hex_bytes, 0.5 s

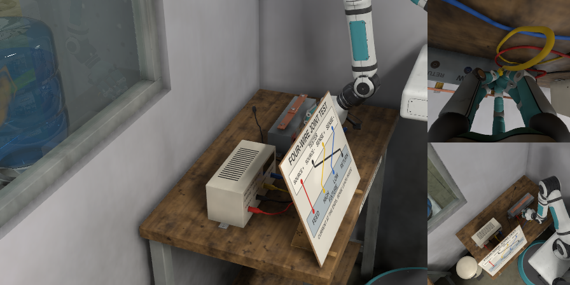R 274 1011 1766, -62 73 28, -75 -46 -48, 0, tips 0 -12 146, 16 2 147, 2 1 141, -6 9 146, -9 -3 145. Base. Camera 1069, -2 51 86, 100 5 0

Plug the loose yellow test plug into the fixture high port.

7E081D8227FB7FA800FFF800800800800800800800800800800800800800800800800800800
